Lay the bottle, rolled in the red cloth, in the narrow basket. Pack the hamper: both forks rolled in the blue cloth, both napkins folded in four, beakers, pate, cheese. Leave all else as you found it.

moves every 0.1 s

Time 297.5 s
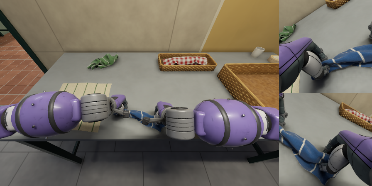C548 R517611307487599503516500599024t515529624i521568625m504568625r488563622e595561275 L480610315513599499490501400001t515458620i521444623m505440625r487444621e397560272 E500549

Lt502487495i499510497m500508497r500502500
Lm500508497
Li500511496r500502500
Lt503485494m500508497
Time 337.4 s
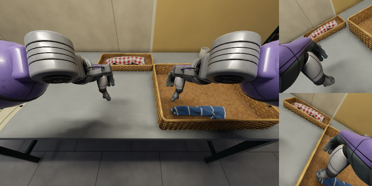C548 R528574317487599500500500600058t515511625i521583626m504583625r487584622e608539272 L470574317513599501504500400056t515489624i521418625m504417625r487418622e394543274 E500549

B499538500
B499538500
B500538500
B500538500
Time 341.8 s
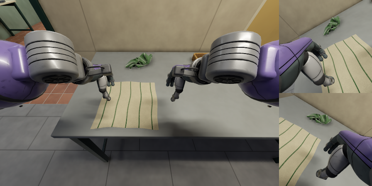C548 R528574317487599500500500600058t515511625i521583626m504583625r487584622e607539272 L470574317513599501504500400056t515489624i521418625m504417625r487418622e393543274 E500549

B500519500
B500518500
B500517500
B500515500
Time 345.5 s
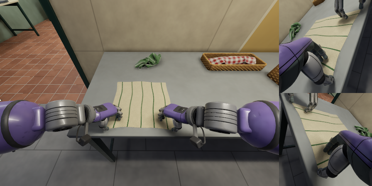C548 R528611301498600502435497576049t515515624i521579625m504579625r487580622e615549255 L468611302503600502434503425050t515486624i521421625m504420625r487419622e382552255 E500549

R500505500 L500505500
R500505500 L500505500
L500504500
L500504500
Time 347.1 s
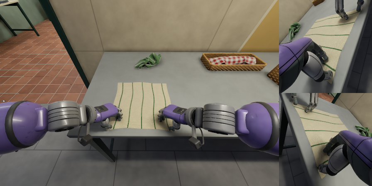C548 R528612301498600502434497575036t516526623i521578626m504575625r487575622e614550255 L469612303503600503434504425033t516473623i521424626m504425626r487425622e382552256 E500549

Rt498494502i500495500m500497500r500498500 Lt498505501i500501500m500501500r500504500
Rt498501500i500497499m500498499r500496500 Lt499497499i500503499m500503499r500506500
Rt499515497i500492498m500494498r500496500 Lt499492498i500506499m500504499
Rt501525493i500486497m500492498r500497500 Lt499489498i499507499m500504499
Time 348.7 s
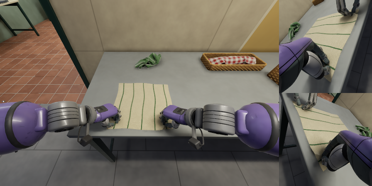C548 R528613301498600502435497576000t517547618i521559623m504561623r487564622e614550255 L469613303503600502434504425010t516462622i521438624m504436624r487436622e382552255 E500549

Rt500498502i500497500m500501501 Li500493502
Rt499496502i500498500r500497500 Lt499507502i500499501m500501501r500501500
Rt499494502i500499500m500501501r500499500 Lt499500500i500503499m500501499r500506500
Rt499489503i500503501m500502501r500502500 Lt500494499i500507499m500503499r500506500
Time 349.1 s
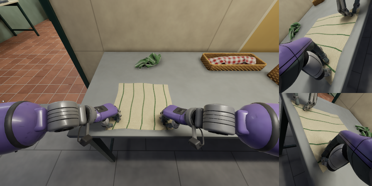C548 R528613301498600502435497576001t516544620i521559623m504562623r487561622e614550255 L469612303503600503434504425016t516466623i521434625m504435625r487435622e382552255 E500549

Rt499486504i500505502m500503502r500504500 Lt500492498i500507498m500503499r500505500
Rt499488503i500506502 Lt500495499
Rt499488503i500505502 Lt500499500r500502500
Rt499489503i500504501m499502501 Lt500503501i500500501
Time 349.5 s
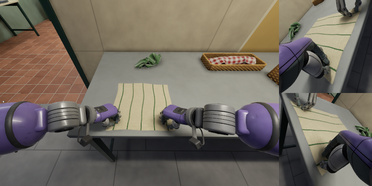C548 R528612301498600502435497576014t516535623i521563625m504564625r487564622e615550255 L469613303503600503434504425005t516459622i521440624m504438624r487440622e382552255 E500549

Rt499489503 Lt500504502i500499501
Ri500503501 Lt499505502r500501500
Rt499489502i500499500 Lm500500501
Rt499496501m501499500r500497500 L499501500r500501500
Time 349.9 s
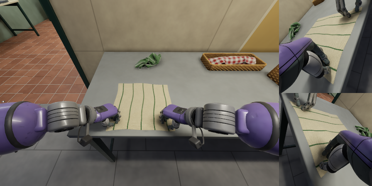C548 R528612301498600502434497575018t515532624i521566626m503565626r487565622e614550255 L469613303503600503434504425006t516460623i521440625m504438625r487442621e382552255 E500549

Rt500505499i500494498m501497499r500494500 L499497500t499505502r500501500
Rt501512496i500492497m501495498 L500495500t499506501i500498500m500499500r500500501
Rt501515495i500491497m500495498 L501495501500499500500t499512501i500491501m500491501r500491501
L501497501500498500500t500523501i500480501m500482501r500481501
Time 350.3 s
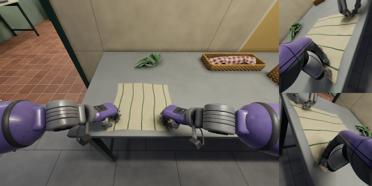C548 R528613301498600502435497576000t516544620i521557623m504560623r487559622e614550255 L468611303502600502434503425023t515471624i521433625m504433626r487437622e382552255 E500549

L500499501501498500500t500527500i500476500m500481500r500472499
Ri500498500r500499500 L500500501501498500500m500483499
R500501500m500499501 L500500502501498499500r500488499
R500500500t501503499i500497499m500498500r500499500 L500500501500498499500
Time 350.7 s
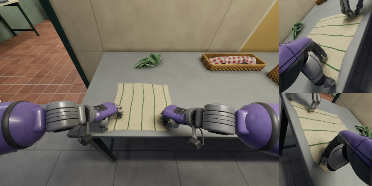C548 R528613301498600502435497576000t516546620i521556623m504559624r487558622e614550255 L469611303503600504437505423066t515494624i521412625m504413625r487412622e382552255 E500549

Rt501504499i500496499r500498500 L500500501500498500500
Rm500498500 L501500501501498500500
R500499500 L501500501501498500500
Rt501504499i499496499m500498500r500499500 L500500501500498499500
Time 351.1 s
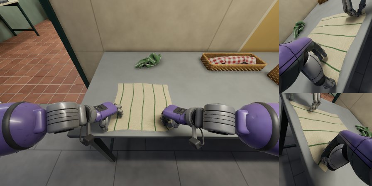C548 R528612301498600502435497576000t516546620i521556624m504557624r487556622e614550255 L469611304503600504439505421068t515495624i521412625m504412625r487412622e382553255 E500549

R500499500r500499500 L500499502500498499500
R500499500t501505499i499495499 L500499502501498500500
Ri500495499m500498500r500499500 L500500501501498500500
Rt501505498r500498500 L500500500
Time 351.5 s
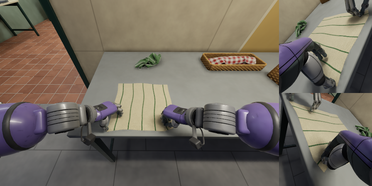C548 R528612301498600502435497576000t515547621i521556624m504556624r487555622e614549255 L469610304504600505442507419068t515495624i521412625m504412625r487412622e382554255 E500549

Rt501506498i500493498 L500500501500498499500
Rm500498499r500498500
L500500501501499500500
Rt501507497i499493497m500497499
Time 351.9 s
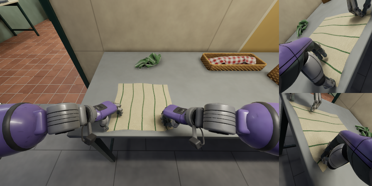C548 R528612301498600502435497576000t515547621i521555625m504555624r487553622e615549255 L469610305504600506443508418068t515495624i521412625m504412625r487412622e382554255 E500549

Rr500499500
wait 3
L501502500499500500500
L501504500498500501500
L501505500
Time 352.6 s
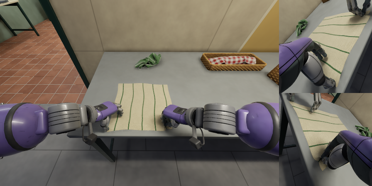C548 R528612301498600502435497576000t514548621i520555624m504553623r487552622e615549255 L469611305504600505443506418068t515495624i521412625m504412625r487412622e383554256 E500549

L500505501499500501500
L500504500
L500504500
L500505500
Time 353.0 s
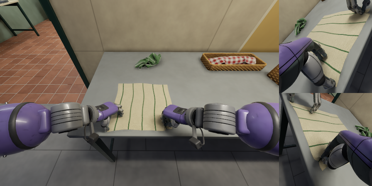C548 R528612301498600502435497576000t514548621i520555624m504553623r487552622e614549255 L469612305503600504443505418068t514495624i521412625m504412625r487412622e384555257 E500549

L499506500
R500500501 L499506500
Lt501497501i500501500m500501500r500501500
Lt501496501
Lt501495500i500503500m500503500r500503500
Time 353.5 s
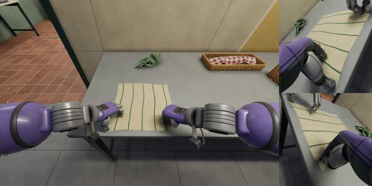C548 R528612301498600502435497576000t514548621i520555624m504553623r487552622e614549255 L469612305502600503443504418067t515495624i521413625m504413625r487412622e384555257 E500549

Lt501494500i500503500m500501500r500506500
Lt501484500i500508500m500503500
Lt502474498i499513499m500506499r500505500
Lt501495500i500500501m500502500r500499500
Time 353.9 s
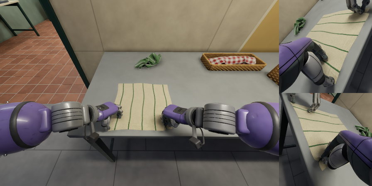C548 R528612301498600502435497576000t514548621i520555624m504553623r487552622e615549255 L469612305502600503443503418048t515484624i521424625m504418625r487419622e384555257 E500549

L500506501t501500500
Lt500507501
Lt500506501i500498499
R500500500 Li500501499m500502500r500501500
hold
Lt501502500i500503500m500502500r500503500
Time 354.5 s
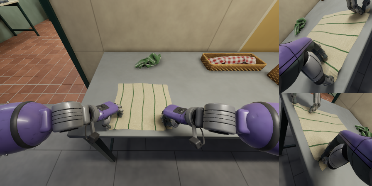C548 R528612301498600502435497576000t514548620i520555624m504553623r487552622e614549255 L469612305502600504443504418053t515486624i521418625m504418625r487417622e384555257 E500549

Lt501498500i500502500r500506500
Lt501491500i500505500m500502500
Lt501481497i500510499m500505499r500504500
Lt502471494i500515498m500508499r500502500
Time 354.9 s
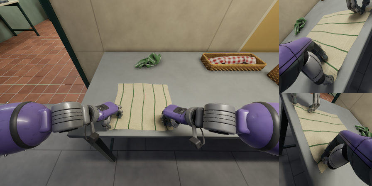C548 R528612301498600502435497576000t514548620i520555624m504553624r487552622e615549255 L469612305502600503443504418048t515484624i521422625m504420625r487422622e384555257 E500549

Lt501503501i500498501m500501501r500498500
Lt500516503i500492501m500498501
Li500488501
Lt499519502i500495500
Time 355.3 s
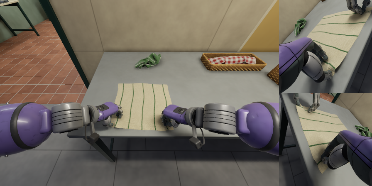C548 R528612301498600502435497576000t514548620i520555624m504553624r487552622e614549255 L469612305503600504443505418037t516474623i521422625m504422625r487421622e384555257 E500549

Lt499518502i500499500
Lt499519501i500501500
Lt499518501
Lt500509501i500502500m500502500r500502500
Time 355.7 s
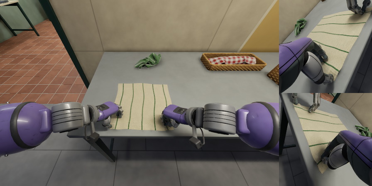C548 R528612301498600502435497576000t514548620i520555624m504553624r487552622e614549255 L470612305503600504443505418047t515483624i521421625m504421625r487421622e384555257 E500549

Lt500498501m500501500r500506500
Lt501488499i500505499m500503499
Lt502476495i500511498m500506498
Lt503465490i499518497m500510498
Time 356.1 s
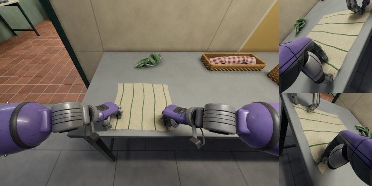C548 R528612301498600502435497576000t514548620i520555624m504553624r487552622e615549255 L469612305502600503443504418041t515480624i521425625m504424625r487426622e384555257 E500549

Lt500506501i500498501m500500501r500498500
Rt501494504i501498501m500498502r500495500 Lt499521505i500491502m500496502
Lt499523505i501487502m500493502
Rt501496503i500496500m500497501 Lt499514503i500496501m500499501r500501500
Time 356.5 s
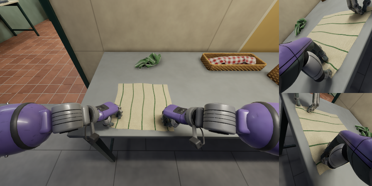C548 R528612301498600502435497576000t515544623i521555626m504552626r487548622e614549255 L469612305503600504443505418031t516471623i521425625m504425625r487425622e384555257 E500549

Rt500502501i500494500m500494500 Lt499513502i500501500
Rt500504500i500494499 Lt499514502i500503500m500502500
Ri500494499 Lt499515502
Rt501506498i499495498m500497498 Lt499515502
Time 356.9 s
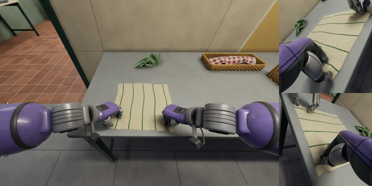C548 R528612301498600502435497576000t514543625i522552626m504548626r487547622e614549255 L470612305503600504443505418033t515474623i521426625m504426626r487426622e384555257 E500549

Rt502513495i498491496m501496497 Lt499515502
Rt502519492i498488495m501494496
Rm501494497 Lt500514502
hold
Lt500513501
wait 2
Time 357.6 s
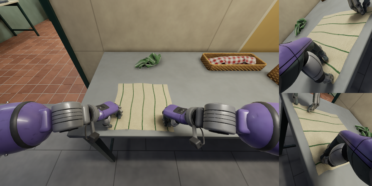C548 R528612301498600502435497576000t515545624i521552626m504547625r487547622e614549255 L470612305503600504443505418040t515481625i521427625m504426626r487426622e384555257 E500549

hold
Lt500509500
hold
Lt500502500i500502500m500502500r500502500
Lt500497500r500506500
Lt501491499i500504499m500503499
Lt501484497i500507498m500504498r500504500
